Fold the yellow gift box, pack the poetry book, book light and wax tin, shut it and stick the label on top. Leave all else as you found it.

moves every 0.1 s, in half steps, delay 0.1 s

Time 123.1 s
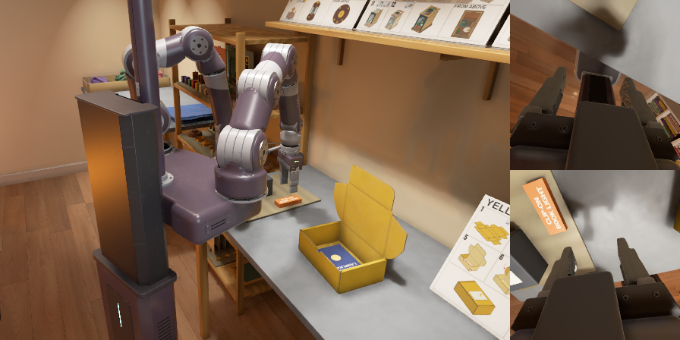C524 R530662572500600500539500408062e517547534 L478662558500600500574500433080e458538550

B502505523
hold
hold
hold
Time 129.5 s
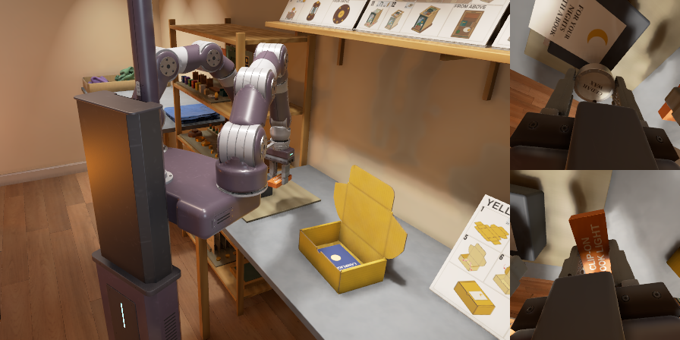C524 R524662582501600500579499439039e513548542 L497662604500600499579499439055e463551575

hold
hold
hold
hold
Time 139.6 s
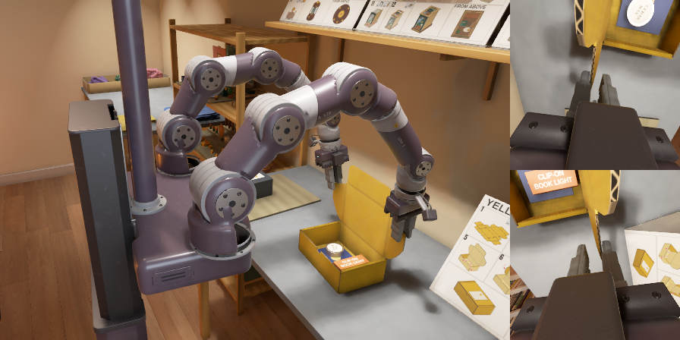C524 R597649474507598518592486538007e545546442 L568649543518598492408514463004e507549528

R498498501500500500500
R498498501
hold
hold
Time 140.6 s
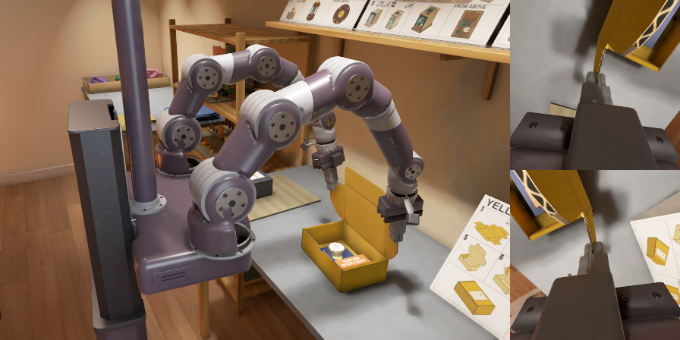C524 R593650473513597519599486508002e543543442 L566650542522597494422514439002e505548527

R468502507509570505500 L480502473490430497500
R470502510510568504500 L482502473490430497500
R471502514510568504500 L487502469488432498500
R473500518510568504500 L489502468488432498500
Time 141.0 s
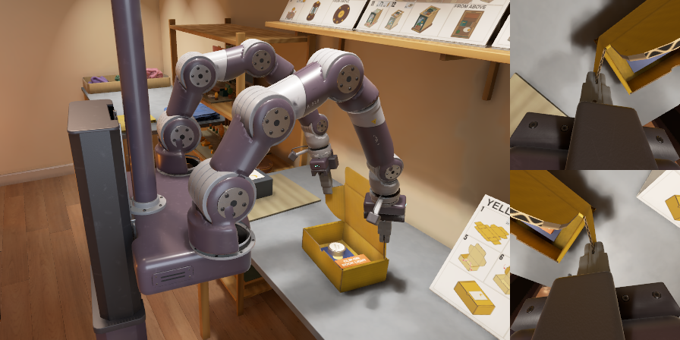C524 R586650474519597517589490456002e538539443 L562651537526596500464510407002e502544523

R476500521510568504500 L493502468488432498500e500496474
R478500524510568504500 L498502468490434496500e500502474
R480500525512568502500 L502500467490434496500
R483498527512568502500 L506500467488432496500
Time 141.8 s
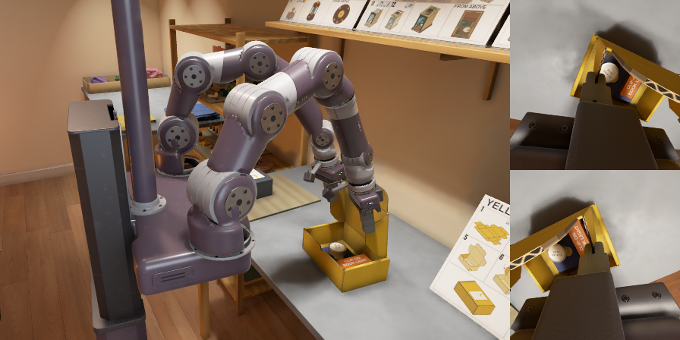C524 R579651484526596506510503401002e531540453 L564651524524596514559497420002e503544512

R498498490499486498540 L493500505500514500540
R501498482497466499532 L490498513503534501536
R504494477493448499500 L487494521507552501500
R506490472490436496500 L484490524508564503500
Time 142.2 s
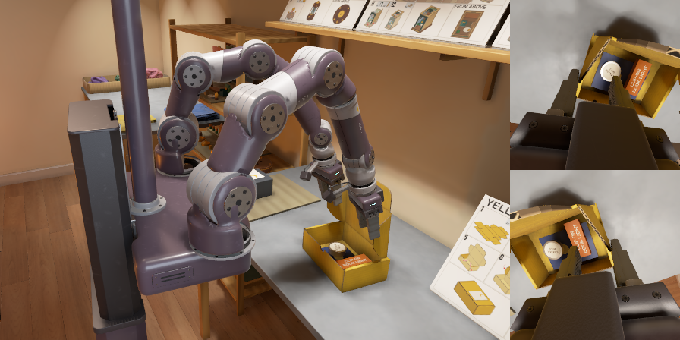C524 R580651482526596509527502404045e532539452 L562651526525596511545498411046e502543513

R507480469490430496500 L485480528510570504500
R509470468490428497500 L486470529510572504500
R513462469490428497500 L489462531510572504500
R518460471490428496519 L495458530510572503519
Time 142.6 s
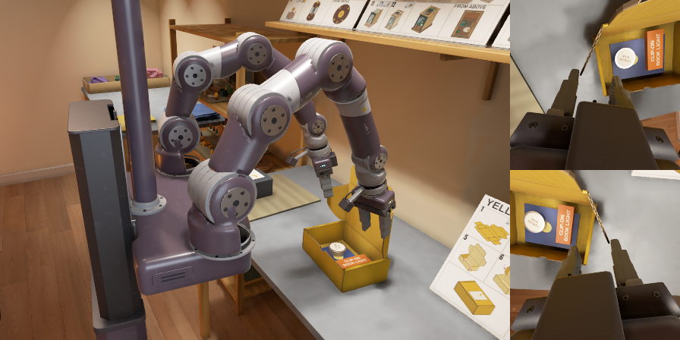C524 R582646476522596515572495431045e533535446 L560646532527596504494505400046e500539518

R530466483496428495500 L512464530506572498500
R540474497504430494500 L528472532501570493500
R546478503507432495500 L536478531501568491500
R548480502507432495500 L538480530498568490500
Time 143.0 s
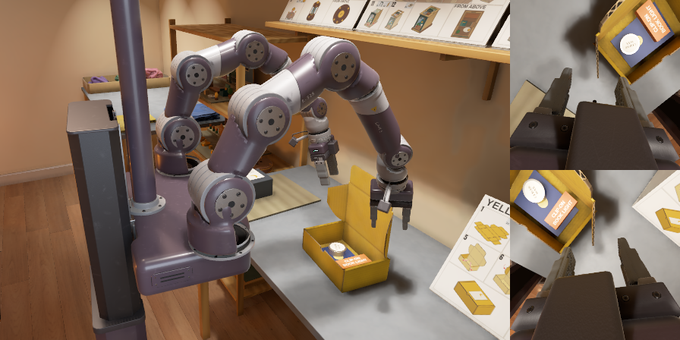C524 R589639473515595526597491477064e535533439 L564639539528595491444509418065e497538524

R548486500508432493500 L536486531498568490500
R544494497508436493500 L530492531500564489500
R527498498505460496500 L516496519499540492500
L505498507
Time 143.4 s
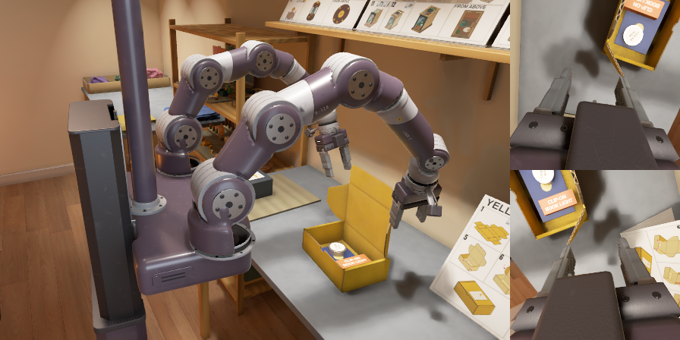C524 R600637474504593536596487524064e544540435 L571637546527593476413513453065e502545532

hold
R495496498
hold
hold
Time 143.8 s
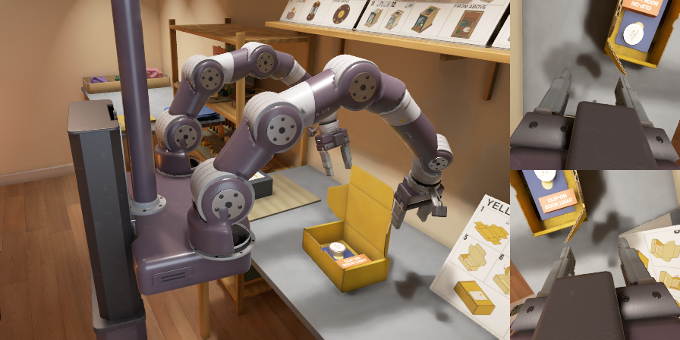C524 R600636474504593536596486526064e545541435 L572637546527593475412514455065e503547533

R500500500
R500500500 L499500498
hold
L497498499
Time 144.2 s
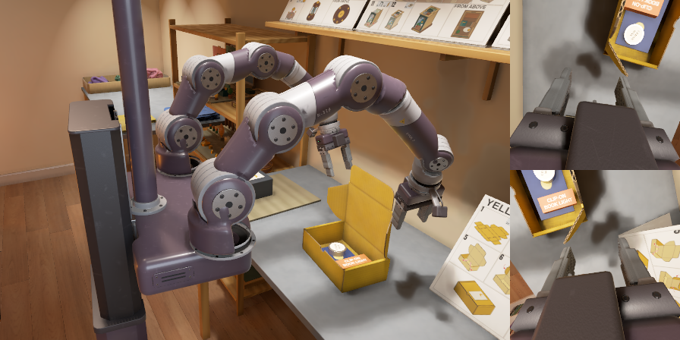C524 R600637474504593536596486526064e545541435 L572637546527593475412514455065e503547533

hold
hold
R514514514500500511500 L512514504497500508500
R528532525499498518500 L524532505495498515500
R521560520499498513500 L520560502494498511500
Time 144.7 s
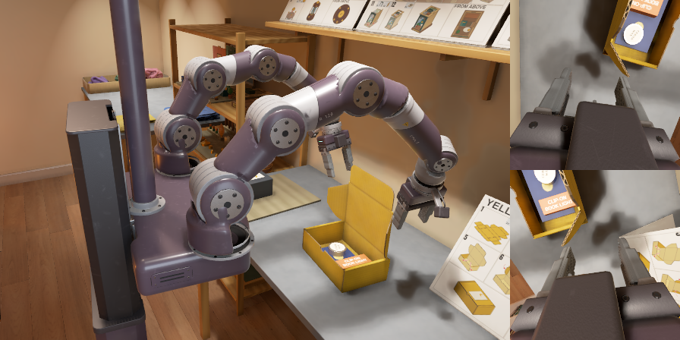C524 R602639476499593536596491526064e547544436 L573639546524594474412509454065e505549534

R500572511502500506500 L505572491490500502500
R472546511512500504500 L489544472486502493500
R453512522520500502500 L483510453482502488500
R453498534526500505500 L492496445477500486500
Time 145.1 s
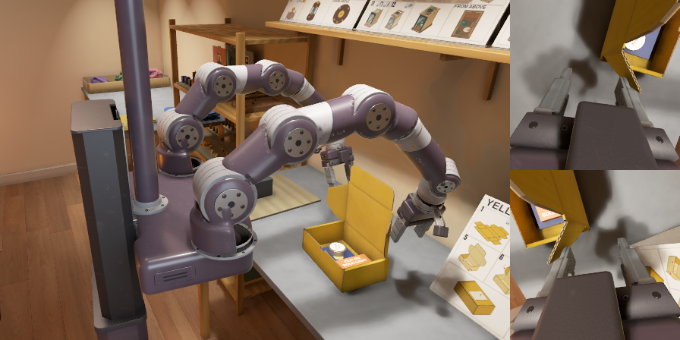C524 R601651480493591541596496527064e553555438 L575651543522591465411504454065e510559537

R462498546529498508500 L505498444474500485500
R467500550532498511500 L510500440472502485500
R467500550532498509482 L510500440473502487481
R478498535522500506500 L509498459483500490500
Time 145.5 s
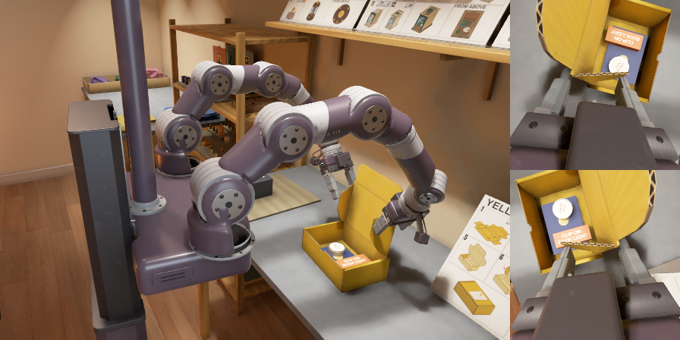C524 R593651490488580559596495527062e553556438 L576651530531580449411505454065e509560536

R488500522512498504478 L508498477493500494465
R501498513 L510498494
R506500510501500502481 L513500499500500500481
R506500508 L508500499
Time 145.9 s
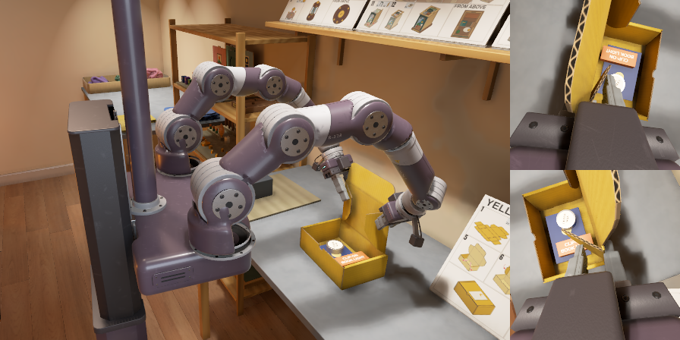C524 R593650493486574566596495527017e553559439 L578651527534576444412505453018e510562536

L506498498502498499500
hold
hold
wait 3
R493500503500498500504 L502498495504496498504
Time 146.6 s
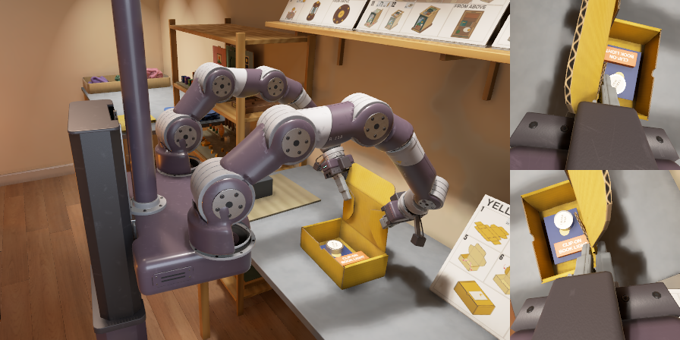C524 R594650494486574566596495526009e554560439 L578651527533576443411505455016e511563536

R490500502 L500498494501496497500
R485500500500500500512 L495498493501496497510
R482500492496500500500 L486498497503498501507
R485500480490500497519 L476500505504500505515
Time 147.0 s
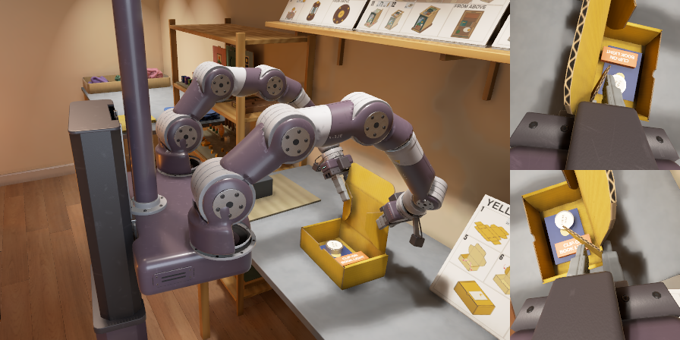C524 R592650493486574566596495526023e553559439 L577651527534575444412506454027e510562536

R501500461480500493500 L474498530515498511500
R518498443468502491509 L474498554526498515511
R532498435464502491500 L481498568533498517500
R537498437464502491500 L485498569534498519500
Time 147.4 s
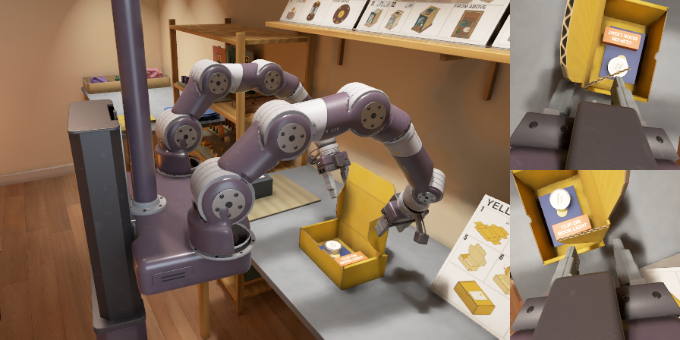C524 R594651484490585552596495527051e552554438 L572651535528585455411505454052e508559536

R525496462475502493500 L490498545522498512500
R509498485
hold
hold
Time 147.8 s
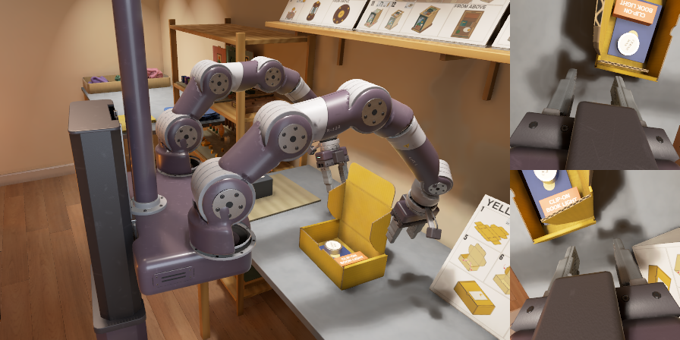C524 R598651478494591540596495527051e551553437 L571651542523591466411505454052e508557536

hold
hold
R497496499
R497496497 L496498500
hold
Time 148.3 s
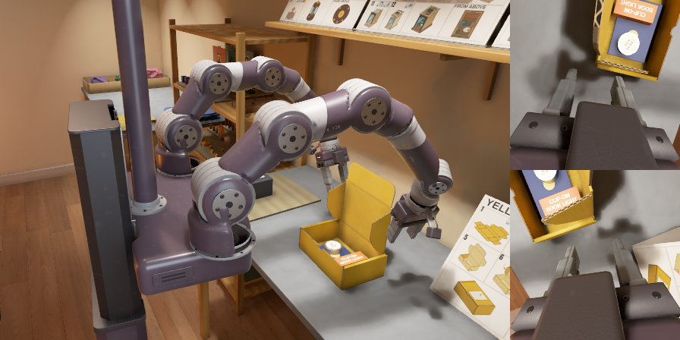C524 R598650478494592540596495527051e551552438 L571651542522592467411505454052e508556536

hold
hold
B501500500
B508504500
B520510500
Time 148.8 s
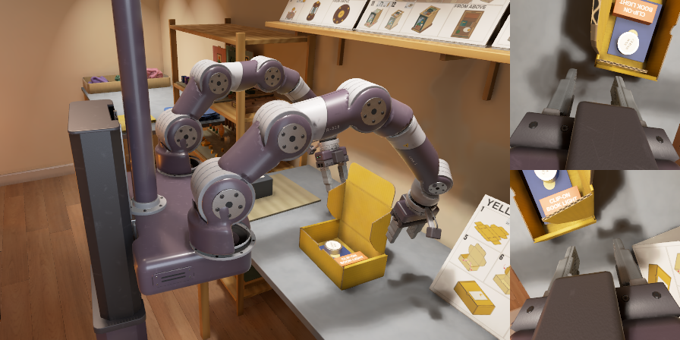C524 R598650477494592540596495527051e551552437 L571651542522592467411505454052e508556536

B529513500
B529513500
B519509500
hold
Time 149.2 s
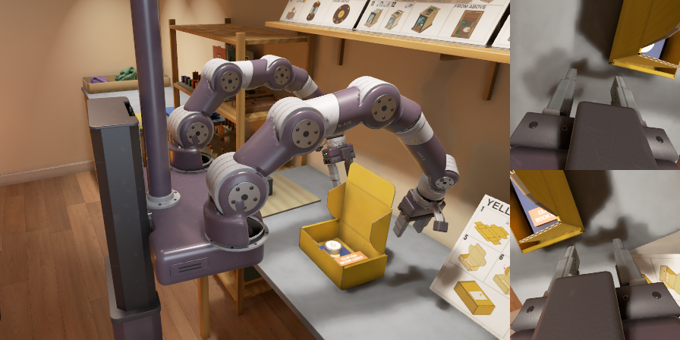C524 R607651486493592539596495526051e560553446 L580651551522592466411505454052e517557545

hold
hold
hold
hold
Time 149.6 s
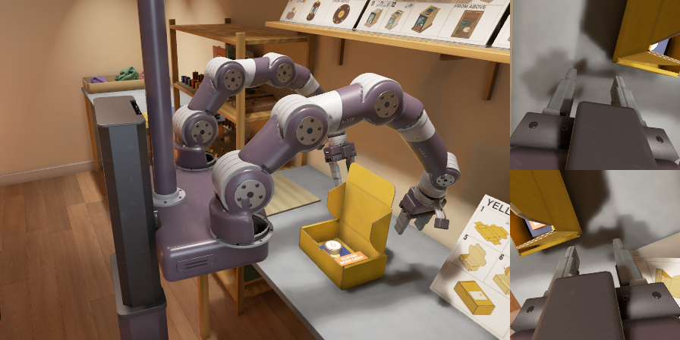C524 R606650486494592540596495526051e560552447 L579650551523592467411506454052e517556546

hold
hold
hold
L494494496
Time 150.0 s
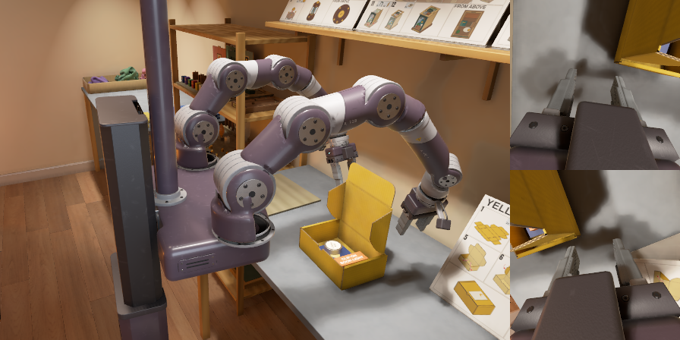C524 R608651488494592539596495527051e561552447 L581651553522592466411505454052e518556546

R497498499
R500478500496498495540 L499512498499500498460
R497440503491498489540 L498530494500502496460
R490416513487496484523 L492542490500504494460
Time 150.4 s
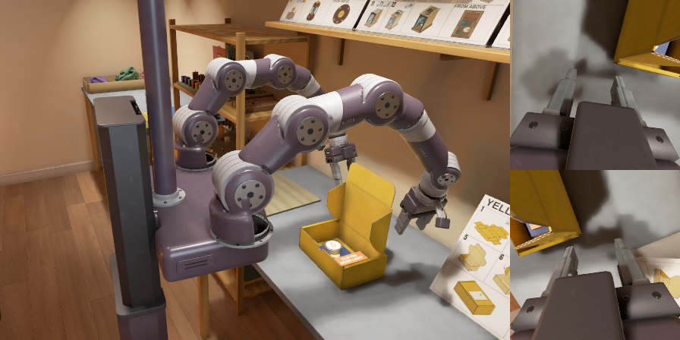C524 R608649487495592538596494527071e560551447 L580652552523591466411505454048e518557546

R480418530484496481500 L489544489499504492483
R474440552484496481500 L493542488499504492500
R469468573484496481500 L497542482500504494500
R465488583484496483500 L502542478500502494500
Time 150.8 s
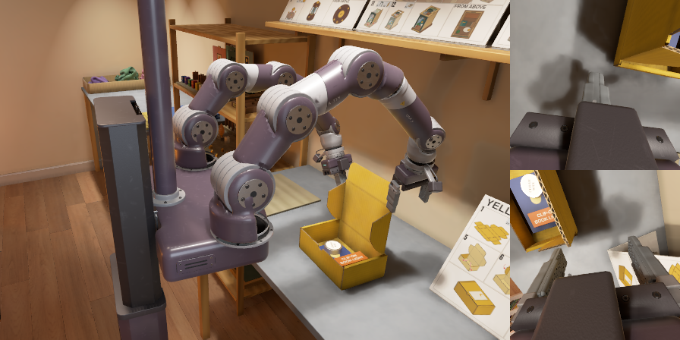C524 R604633494507596528594484531091e549538452 L579661550526590465410509457000e518562547

R461496585484494483500 L503538475499502492500
R461496585484494483500 L499538472499504492500
R459496586486496482500 L499538470501504491500
R462508587487498490500 L498532473500502494500
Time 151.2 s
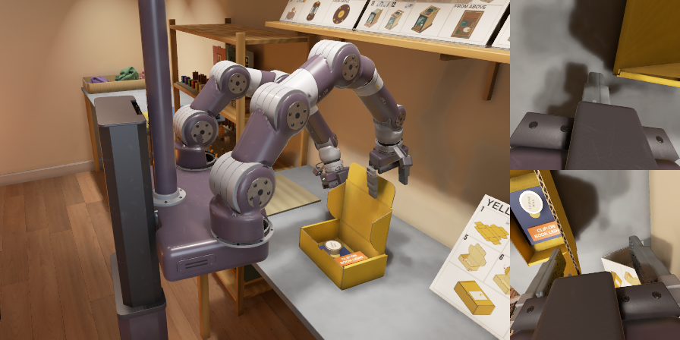C524 R596632512519597516590476537094e541538465 L579671544530588463410513459000e520569545

R466530592489498509500 L494526474
R477538570490500519500 L492520480
R489530532492500518500 L491512489
R497514503498500512500 L493504492
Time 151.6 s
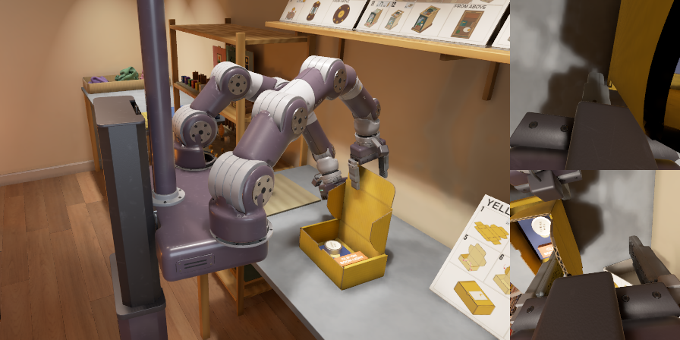C524 R589637531516599506590483540094e540549479 L578677540532587463410516460000e520573543

R498504494 L495500493
L496498495
R499498498500500500500
hold
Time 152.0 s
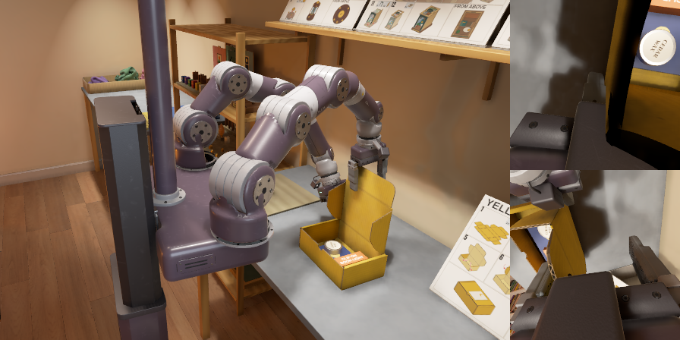C524 R588639532511599505591488540094e542553480 L578678539532587463410516460000e520573543

hold
R498498496
hold
R499506498503498497500
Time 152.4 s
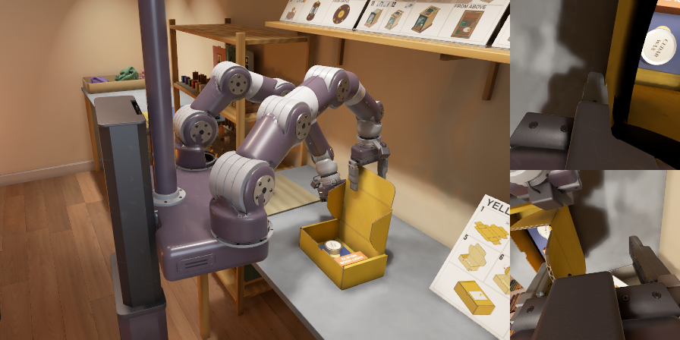C524 R589639532511599505591488540094e542553480 L578678539532587463410516460000e520573543

R501514502505498491500
R503512503505498487500
R503506501507500484500
R502498499510500477500
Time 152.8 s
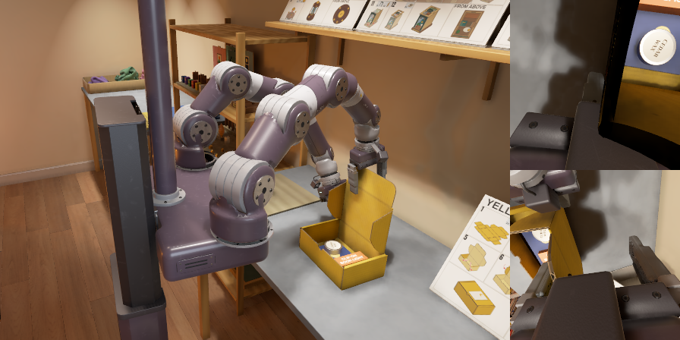C524 R589642532516598507589482541094e541552480 L578678539532587463410516460000e520573543

R497496497514500471500
R492498497513500473500
R492500497511500478500
R492502497508500482500
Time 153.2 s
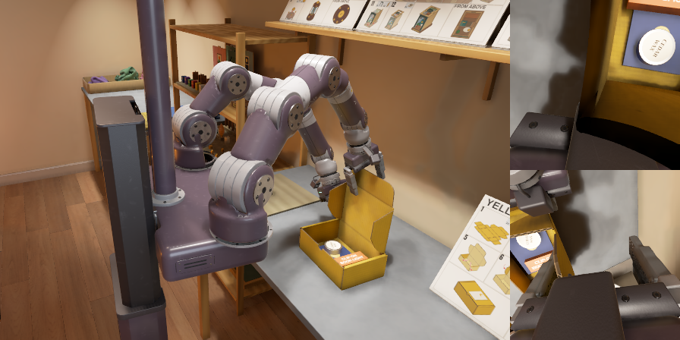C524 R589640532534593516585463538094e535546478 L577678539532587463410516460000e520573543

R487498495507500480500
R463502483507502475500
R443512476506502474500
R448526478510500481500
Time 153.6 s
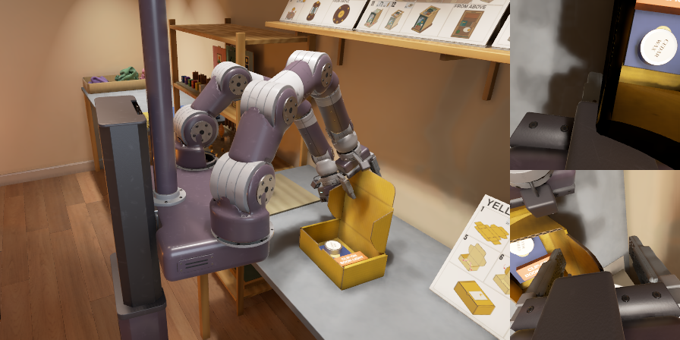C524 R585641530548585520578448535094e529544476 L578679539532587463410515460000e520573543

R463542483511498489500
R481560486
R498560494
R502576495
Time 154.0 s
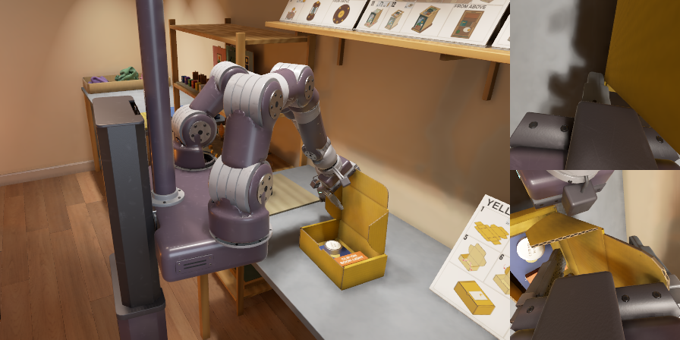C524 R577647528557578526571437532094e521551472 L577678539532587463410516460000e520573543

R507588495
R506582493494500507500
R506504504500500500500 L505504502
R503504503 L503502503
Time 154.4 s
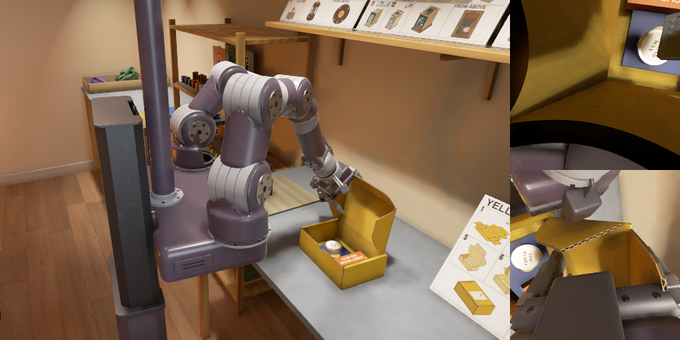C524 R579651529560575529569433529094e522557472 L577678538532587463410516460000e520573543

L501498502
hold
hold
R496514495
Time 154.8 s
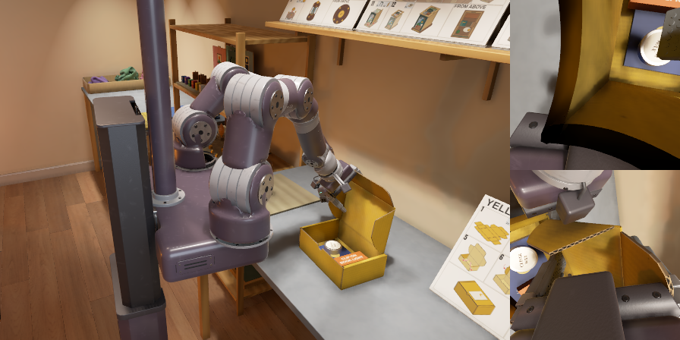C524 R580650529561574529568432529094e521557471 L578679539532587463410516460000e520574543

hold
R498510496
hold
R498508496
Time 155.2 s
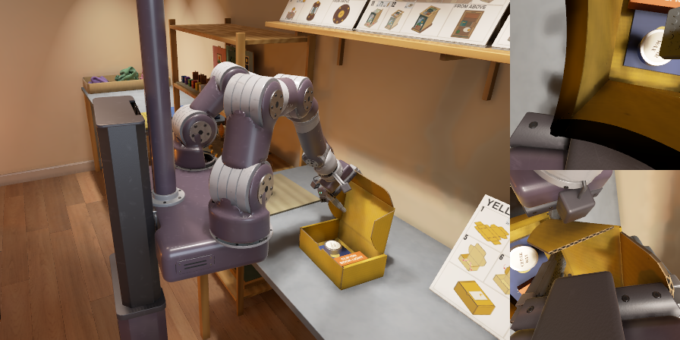C524 R580650529560574529568433529094e521556471 L578679539532587463410516460000e520574543

R498506494
R498504494
hold
R500502496
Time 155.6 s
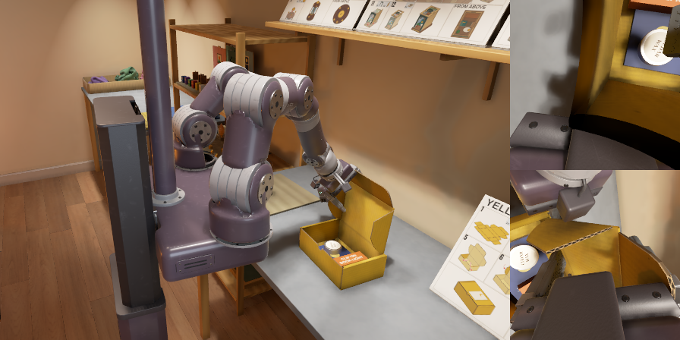C524 R580649529560575529568433530094e521556471 L578679539532587463410516460000e520574543

R500500496
hold
hold
R495482493494502502500 L497498497
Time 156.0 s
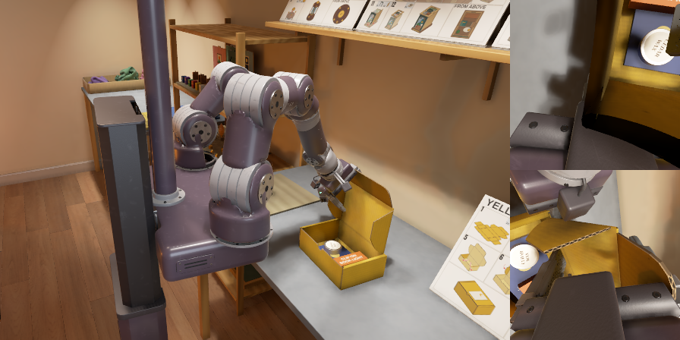C524 R580649529560575529569434530094e521555471 L578679539532587463410516460000e520574543

R489462489492504506500 L494496496
R495454489491502515500
R506454489488502524500
R517454495479506528500
